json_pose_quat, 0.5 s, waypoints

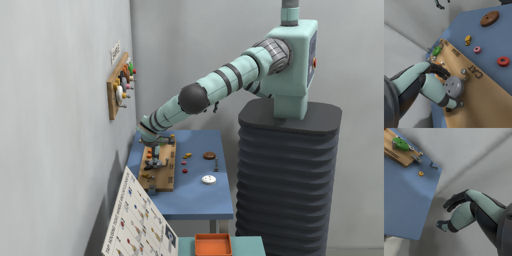R 362 -197 935, 0 0 -100, 100 0 0, 31, tips 12 17 104, 20 61 105, 5 61 105. L 428 271 878, 1 0 -100, -38 92 0, 61, tips 13 -3 104, 20 -76 105, 6 -77 105. Base. Camera -243 1709 1639, 32 -87 -37, -94 -34 -1
{"right": {"position": [0.362, -0.197, 0.935], "rotation": [0.000, 0.706, 0.708, 0.001], "gripper": 0.031, "thumb": [0.012, 0.017, 0.104], "index": [0.020, 0.061, 0.105], "middle": [0.005, 0.061, 0.105]}, "left": {"position": [0.428, 0.271, 0.878], "rotation": [0.004, -0.195, 0.981, 0.001], "gripper": 0.061, "thumb": [0.013, -0.003, 0.104], "index": [0.020, -0.076, 0.105], "middle": [0.006, -0.077, 0.105]}, "base": [0.000, 0.000, 0.000]}

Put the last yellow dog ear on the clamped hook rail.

{"left": {"position": [0.410, 0.235, 0.920], "rotation": [0.005, 0.040, 0.999, 0.004], "gripper": 0.036, "thumb": [0.013, -0.015, 0.104], "index": [0.020, -0.064, 0.105], "middle": [0.006, -0.063, 0.105]}}
